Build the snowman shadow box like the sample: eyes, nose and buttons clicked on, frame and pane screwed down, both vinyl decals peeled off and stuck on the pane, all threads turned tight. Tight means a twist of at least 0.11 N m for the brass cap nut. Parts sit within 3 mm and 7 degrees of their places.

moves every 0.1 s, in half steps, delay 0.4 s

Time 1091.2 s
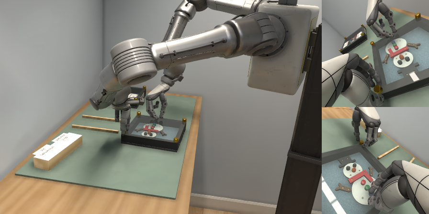C520 R507641600519597484404515477005t517540634i525561635m507561635r489543572e544514649 L473642559500600500499500400022t515469634i526430635m507430635r489457571e487550462

L501500502500534500500i500505500m500504500
Rm501518506 L501502502498572501500t500495499i499502500m500501500
L501502502498600501500t502486496i499504498m499503498r500499498
L501502502499610498500t502480493i498508496m499506496r500500497
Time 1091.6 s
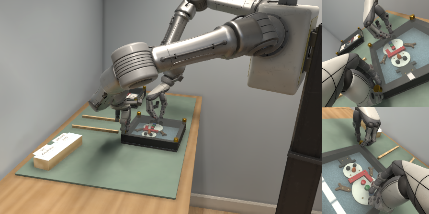C520 R507641600519597484404515477005t517540634i525561635m507561635r489543572e544514649 L472642559500600500491500400014t516465635i526435635m507435635r489457571e488553462

L501502502499612498500t502480493i498509496m499508496r500500497
L502500503498612501500t501481494i498510497r500500497
L505500504497614502500t501482494i498510497r500500497
L505500504497612502500t501482494r500500497
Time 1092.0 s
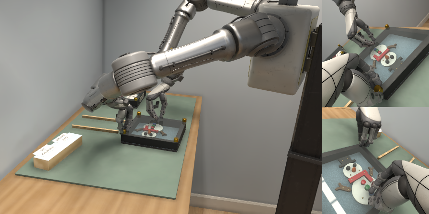C520 R507641600519597484404515477005t517540634i525561635m507561635r489543572e544514649 L472642559500600501438500422011t516464634i526437635m507436635r489456570e486561473

L502500503497612502500t501481494m500505498r500500497
L502500503497612502500t501480493r500499497
Rm501518507 L504500502497612502500t501481493i499509497r500499497
L504500502497612502500t500481494r500499497
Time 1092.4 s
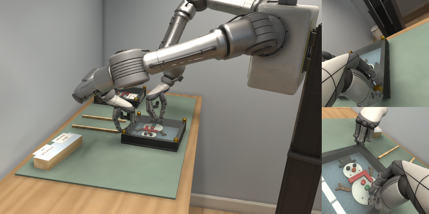C520 R507641600519597484404515477005t517540634i525561635m507561635r489543572e544514649 L472642560500600502400500496009t516463634i525437635m506438634r489456566e481560496

L504500502499612503500t500481493i498510496r500499498
L505498501499612503500t500482494
L504498500497612502500t500483494r500498499
L503500501498612501500t500483494
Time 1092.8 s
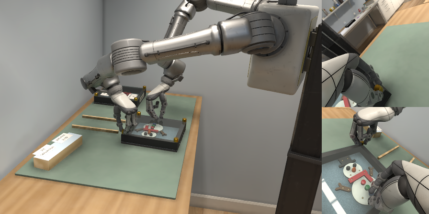C520 R507641600519597484404515477005t517540634i525561635m507561635r489543572e544514649 L473642560501600501431500572009t516463634i526437635m506438634r489455563e480554511

L503500501499614503500t499483494
L503500501499612503500t499483494i498512496
L502500499498612501500t499484494m500507497e494446494
L500500500500612500500t499484494
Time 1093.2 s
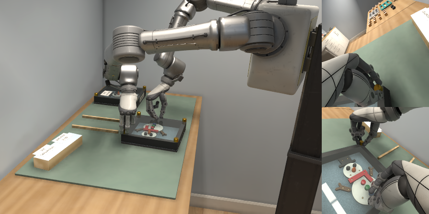C520 R507641600519597483404515477005t517540634i525561635m507561635r489543572e544513649 L473642560501600501508499600009t517462634i526436635m506437634r489454561e479545516

L500500500500612500500t499484494
L500500500501610502500t499484494
L500500500501610502500t498484494i497511496
L500500500500610500500t498483494
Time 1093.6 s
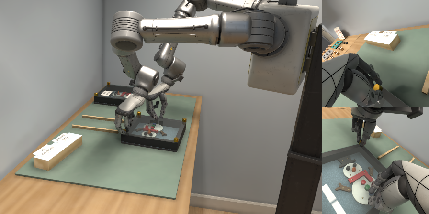C520 R507641600519597483404515477005t517540634i525561635m507562635r489543572e544514649 L473642560500600500581500559008t517461633i527436635m506437634r489453560e477533513

L501500502500590500500t498483494
Rm502517507 L503500501501546502500t498483494
Lt498485495m501504498
Lt498483494i498514495m501505498
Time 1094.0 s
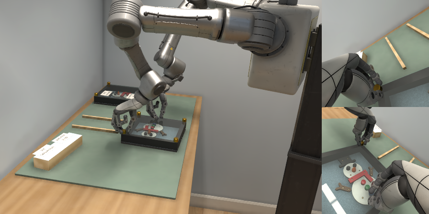C520 R507641600519597484404515477005t517540634i525561635m507562635r489543572e544514649 L473642559500600500598500479009t517462633i526436635m506437634r489453560e477523503

Lt498483494
L503498501500500500500t497483494
Rm501518506 Lt497483494
Lt497483494
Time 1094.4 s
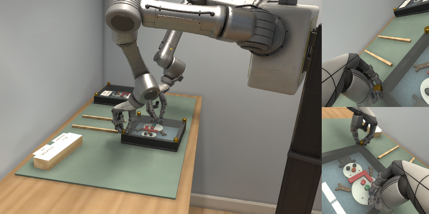C520 R507641600519597484404515477005t517540634i525561635m507561635r489543572e544513649 L473642559500600500587500450010t517462634i525434636m506438634r489453560e477521499

Lt497483494
L503498501500500500500t497483494
Rm501518506 Lt497483494
Lt497484494
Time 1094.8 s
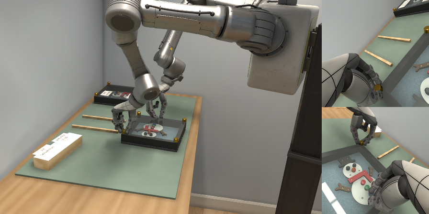C520 R507641600519597484404515477005t517540634i525561635m507561635r489543572e544513649 L473642559499600500586500449010t517462634i525434636m507437635r489453560e477521499

Lt496484494
Rm501518507 Lt497488496i499511496m499504498
L502498503500494500500t499496499i500504499m500501499
L502498503501482497500t500501500i500499500m500499500
L503492505501446497500
L501486506500410500500t500501500i499498500
L502486503500394500500m500499500e500534556
L504490502500390500500t500502500i500497500m500498500
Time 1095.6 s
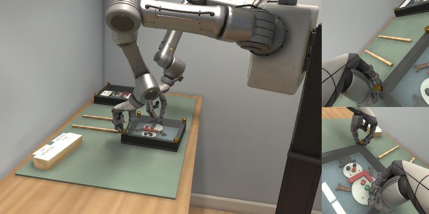C520 R507641600519597484404515477005t517540634i525561635m507561635r489543572e544514649 L473642559500600500589500454012t516463634i526434636m507436635r489453560e477521500

L502492503498390501500t499505500i500495500m500494500r500501503
L501496502497390499500i501496499r500503506
L503500501497390499500i500498499r500503507
L503500501499390498500r500502507
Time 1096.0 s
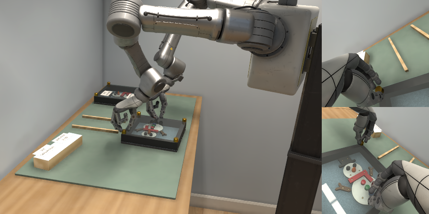C520 R507641600519597484404515477005t517540634i525561635m507562635r489543572e544513648 L473640560500600501597499525015t516464634i525432636m507434635r489453560e477528509

L503500501500390500500t500501500i500501500r500501505
L502500499500392500500
L500502500499392498500
L500506500499394498500r500500501
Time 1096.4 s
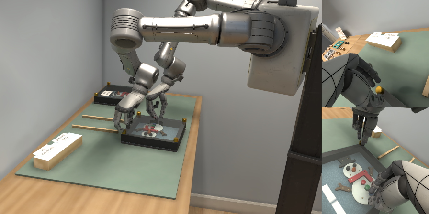C520 R507641600519597483404515477005t517540634i525561635m507562635r489543572e544513649 L473639560500600501547499588024t515469634i525428635m507429635r489456568e478539515

L500512500500394500500
L500514500500402500500
L499508498500438500500
hold
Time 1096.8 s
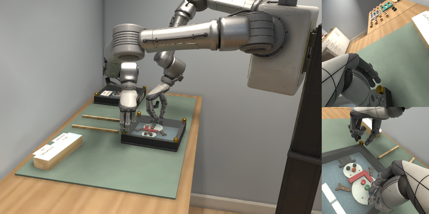C520 R507641600519597483404515477005t517540634i525561635m507561635r489543572e544514649 L473640560500600500466500594024t515470634i525429635m507429635r489457571e479550514

Rm501518506
hold
L503500501
hold
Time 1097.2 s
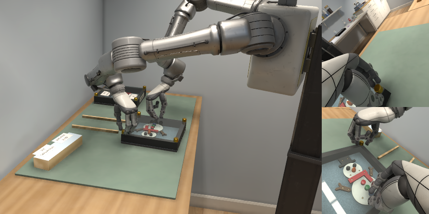C520 R507641600519597484404515477005t517540634i525561635m507561635r489543572e544513649 L472642560500600499427500568024t515470634i525429635m507429635r489457571e480556510

L502500499
Rm501517506
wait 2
L502500499500502500500t500498500i500503500m500503500
L502502499500506500500t501496500i500504500m500504500
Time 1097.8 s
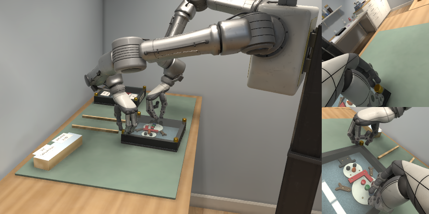C520 R507641600519597484404515477005t517540634i525561635m507562635r489543572e544514649 L472642560500600500427500568024t515470634i525429635m507429635r489457571e480556510

L501500502500510500500i500504500m500504500
L501500502500510500500t501497500i500505500m500504500
L501500502500512500500t500497500i500505500m500504500
L503500501500522500500i500505500m500504501
L503500501501556502500t500497501i500500499m500501501
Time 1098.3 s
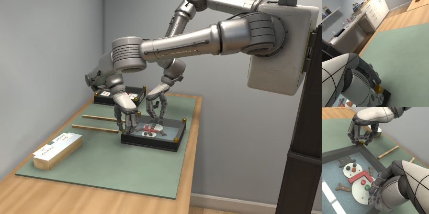C520 R507641600519597484404515477005t517540634i525561635m507562635r489543572e544514649 L472642560500600500430500572017t516466634i525433635m507433635r489457571e480555511

L501500502501592502500t500496499i499503499m500499500
L501502502500608500500t501489496i499507497m500502498r500499497
Rm501516507 L503502501498608501500t501483493i498512496m500507496r500500497
L503502501498608501500t501484494i498512496m500508496r500500497
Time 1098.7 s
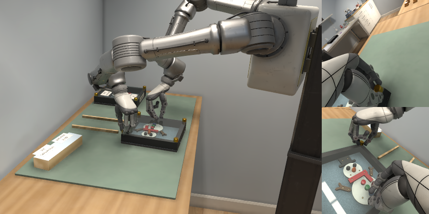C520 R507641600519597484404515477005t517540634i525561635m507562635r489543572e544514649 L473642560500600500449500586012t516465634i526435636m507437635r489457571e480553513

L502500499498610501500t501485495r500500497e495450507
L502500499498610501500t501486495r500500497
L500500500498608501500t501486495r500500497
L500500500500608500500t501485495r500500497
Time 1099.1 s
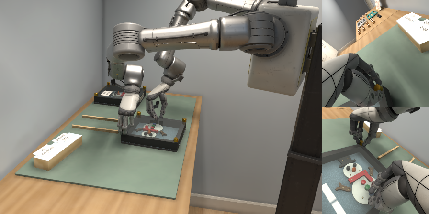C520 R507641600519597483404515477005t517540634i525561635m507562635r489543572e544513649 L473642560500600501528499596009t517462633i526435635m507437634r489457568e479544516

L500500500500600500500t500485495r500499497
L502500499500560500500t500485495r500499497
Rm501516506 L503500501500520500500t500485495
L501500502t500486495r500499498
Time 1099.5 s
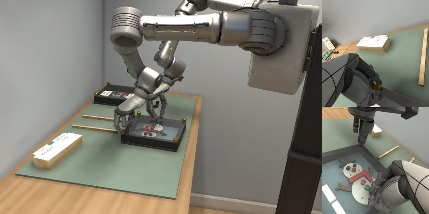C520 R507641600519597484404515477005t517540634i525561635m507562636r489543572e544513649 L473642559500600500590500543010t517462633i526435635m507437634r489456565e477533512

Lt500486495
Lt500489497i498509498m499506498
Lt500496499i499503499m500502499r500500501
L501498502t500501500i500499500m500499500r500501501
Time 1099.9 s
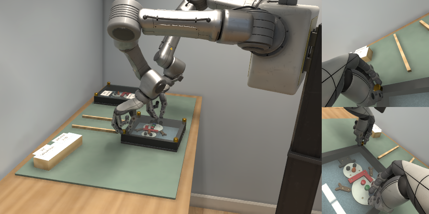C520 R507641600519597484404515477005t517540634i525561635m507561636r489543572e544513649 L473642559501600500599499517010t517462633i526435635m507437634r489455562e477529509

L501496502498492501500
Rm501516505 L502496503500478500500t500501500i500499500m500499500
L502498503500448500500m500499500
L501498502500422500500t500502500i500497500m500498500
L501500502500410500500t500502499m500498499
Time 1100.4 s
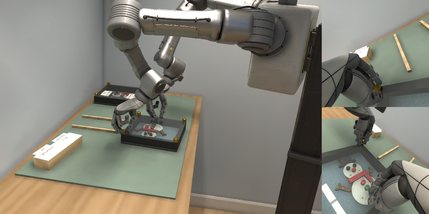C520 R507641600519597484404515477005t517540634i525561635m507561636r489543572e544513649 L473642559500600500598500520013t516464633i526434636m507435635r489455562e477529509

L501502502498414501500t500502500
L503502501497446499500m500498500r500500503
Lr500501504
Rm500516506 L502500499500498500500t500501501m500498501r500501506
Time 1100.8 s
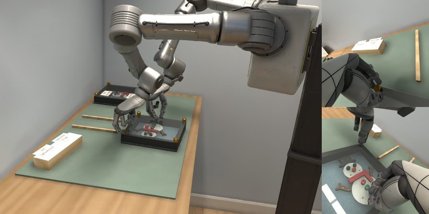C520 R507641600519597483404515477005t517540634i525561635m507562635r489543572e544514649 L473642560500600501575499566017t516465633i526431636m507433635r489456562e478536514

Lt500502501
Rm501515507 Li499503500m500500501r500500505
Lt500498501i499507500m500504501r500500504
Lt500497500m500505500
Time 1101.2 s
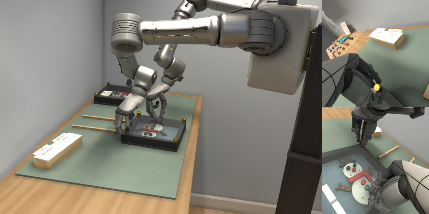C520 R507641600519597483404515477005t517540634i525561635m507562635r489543572e544514649 L473642560500600500557500582019t516466633i526430636m507431635r489456566e478540516

Lt501496500i500502499m500506499
Lt501495500m500506500
Lm500502500
Lt501495500m500500499
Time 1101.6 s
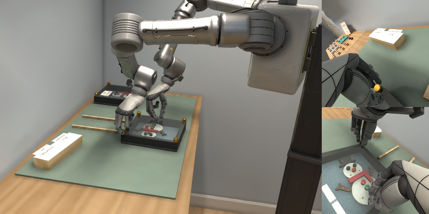C520 R507641600519597483404515477005t517540634i525561635m507561636r489543572e544514649 L473642560500600500557500582016t516466635i526434637m507434636r489457571e478540515

Lt500498499m500503498
Lt501491497i499505499m500507498r500500498
Lt502484494i498509497m500511496r500500497
L501502502500504500500t502479492i498511496m499512495r500500497
L501502502500522500500t502480493r500500497
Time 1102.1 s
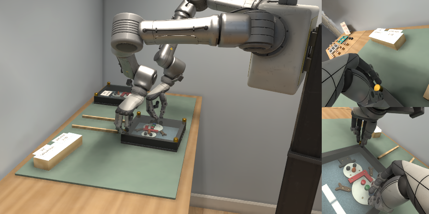C520 R507641600519597484404515477005t517540634i525561635m507561636r489543572e544514649 L473642560500600500557500582012t516463634i526433636m507436636r489457571e478539515

L500500500500544500500t502481493r500500497
Rm501515506 L500500500500564500500t501482494r500500497
L500500500501576502500t501482494r500500497
L502500499501576502500t501482494r500499497e497464483
L502500499498570501500t501482493r500499497
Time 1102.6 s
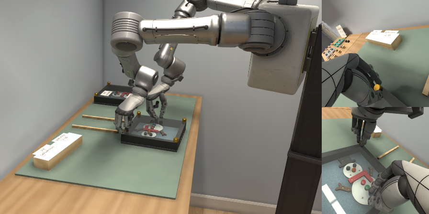C520 R507641600519597484404515477005t517540634i525561635m507561636r489543572e544514649 L473642560501600500570499571009t517461634i526435635m506438635r489457567e478537514

L501500502498542501500t501482493m501509496r500499497
Rm501515505 L501500502500514500500t501482493
Lt501482494i498511497r500499498
Lt500482494
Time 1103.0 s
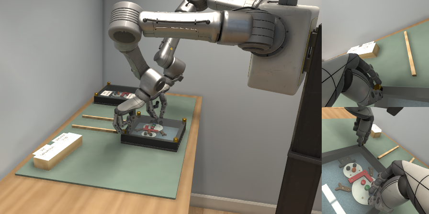C520 R507641600519597484404515477005t517540634i525561635m507561636r489543572e544514649 L473642559500600500597500524008t517461634i525434635m506439635r489456563e477530510

L501498502t500482493m499508496r500498499
Rm501515506 Lt500482493
Lt500482494
Lt500482494m500507497
Lt500482493
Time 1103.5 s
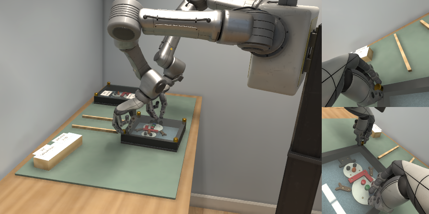C520 R507641600519597484404515477005t517540634i525561635m507561635r489543572e544514649 L473642559500600500598500517008t517461634i525434636m506439635r489454560e477529509

Lt500482493
Lt500482493
Lt500482494
Lt500483494m500506497
Lt500492498i499505499m500503499
Rm501515507 L500500504t500500499i500499500m500500501
Lt500501500m500499500
Li500499500
Lt500501500i500499500m500499499
Li500498500m500498500
Lt499505500i500495500m500494500r500501501
Lt499506500i500497500m501491500r500502505
Lt499507500m501492499r500501506
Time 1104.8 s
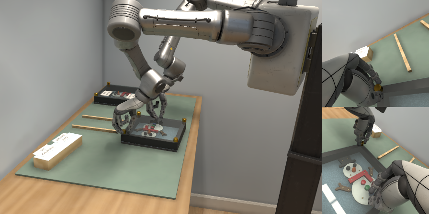C520 R507641600519597484404515477005t517540634i525561635m507561636r489543572e544513649 L473642559500600500598500518012t516463634i525432636m506438635r489453560e477529509

Li500501500m501496500r500501506
L503498501500494500500t499504501m500500501r500501506
L503496501500486500500m500502501
Rm500516506 L501498502500462500500t500499500r500501503
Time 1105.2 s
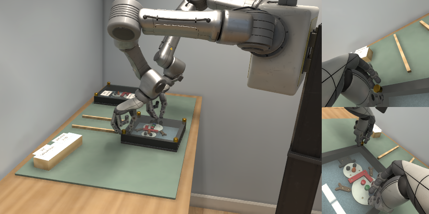C520 R507641600519597484404515477005t517540634i525561635m507561636r489543572e544513649 L473642560500600500598500518023t515468634i525428636m506429635r489455564e477529509

L500500500500432500500t500497500
L501500502500414500500
L501502502498408501500r500500501
Rm501516505 L502502503497432499500t500499500
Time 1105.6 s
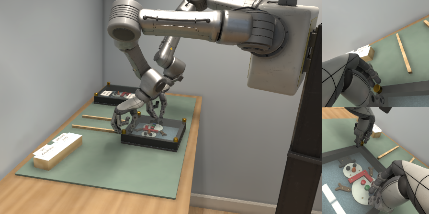C520 R507641600519597484404515477005t517540634i525561635m507561636r489543572e544513649 L473642560500600501595499532026t515472634i525429636m507430636r490456570e477531511

L501502502499470498500
hold
Rm501515506
Li500502500m500501500
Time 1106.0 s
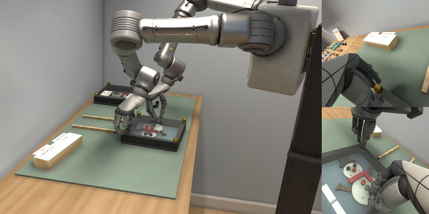C520 R507641600519597483404515477005t517540634i525561635m506561636r489543572e544514649 L473642560500600500559500581023t515469634i525429636m507430636r490456571e478539516

Lt501496500i500505500m500505500
Lt501495500i500506500m500506500
Lm500506500
Rm501514506 Lt501495500i500501499m500501499
Lt501495500
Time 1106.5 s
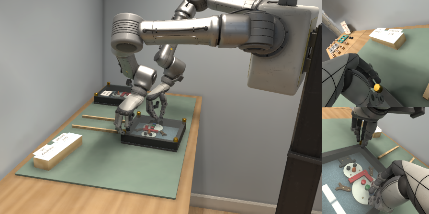C520 R507641600519597483404515477005t517540634i525561635m507562635r489543572e544514649 L473642560501600500557499582022t515469634i525430636m507430636r489456571e478540516

Lt501494500
Lt501494500
Rm501514507 Lt501493500
Lt501493500m500501500
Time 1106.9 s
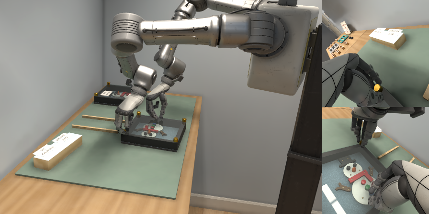C520 R507641600519597484404515477005t517540634i525561635m507562635r489543572e544514649 L473642560501600500557499582016t516465635i526432636m507434636r489456571e478540515

hold
Rm501514506 Lt501489496i499505498m500504498r500500499
Lt502482493i498509497m500508496r500500497
Lt502477490i498511496m500511495
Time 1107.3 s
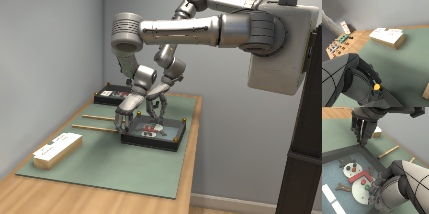C520 R507641600519597483404515477005t517540634i525561635m507561636r489543572e544514649 L473642560501600501557499582013t516462636i526432636m507433636r489456571e478539515

Lt502478491i498511497r500500497
L501502497499516503500t502479492r500500497
L501502497499536503500t502479492r500500497
Rm501514505 L499502498500558500500t502479492r500500497
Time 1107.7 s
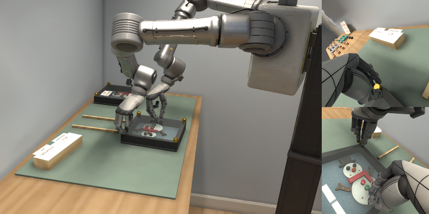C520 R507641600519597483404515477005t517540634i525561635m507561636r489543572e544513649 L473642560501600501557499582010t517459635i526432635m507434635r490456569e478540516

L498502497500574500500t502479492r500500497
L496502498498580501500t502480492m500508497r500499497
L497502499498578501500t501480492m500507497r500499497
L498502501500558500500t501479492i498513496m500505498
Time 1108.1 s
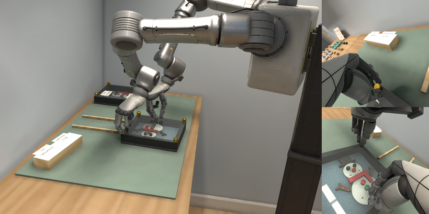C520 R507641600519597483404515477005t517540634i525561635m507561636r489543572e544513649 L473642560500600501575499566009t517459635i526432636m506435635r490456566e478536514

L499502503501528502500t501480492r500499498
Lt501480492
Lt501480492r499499499
Lt501481493m501503499r499499499
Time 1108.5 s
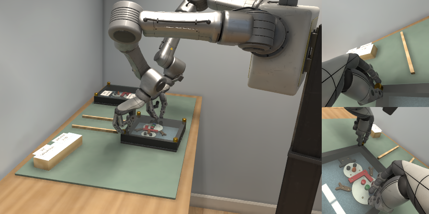C520 R507641600519597484404515477005t517540634i525561635m507562635r489543572e544514649 L473642559501600500598499521008t517459634i526431636m506438634r489455562e477530509

L498500504t500491497i499506498m500501499
L496500505t500501500i500500501m499500500r501501500
Rm500513505 L496500505500498500500i500499500m500499500r501501501
L498498504500490500500
L499498503500464500500t500499500i500498500m501499500e503510526
L500498504498432501500t500500499i500497500m500498500
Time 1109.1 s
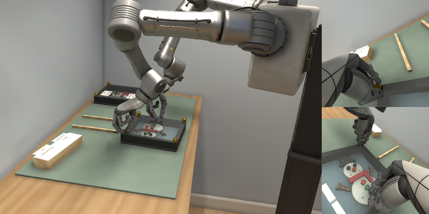C520 R507641600519597484404515477005t517540634i525561635m507562635r489543572e544514648 L473642559500600500598500519008t517459634i526431636m506438634r489454560e477530508

Rm501513506 L500500504498414501500t500503499i500495500m500494500r500500501
L500502504500410500500t499506498i500497499m500492500r500501505
L501502502500434500500t499507499i500499499m501492500r500501506
L503502501500472500500i500502500m501497501r500501506
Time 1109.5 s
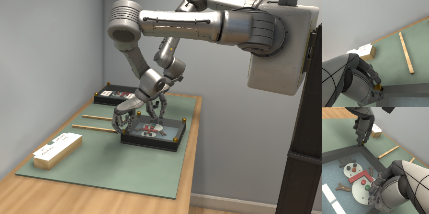C520 R507641600519597484404515477005t517540634i525561635m506561635r489543572e544514648 L473642559501600501592499539014t516463635i526430636m506437634r490455561e477532513

L503500501t500503501i500503500m501501501r500501505
Li500503500r500501504
Lt499503501i500501500m500500501
Lt500499501i500504500m500502500
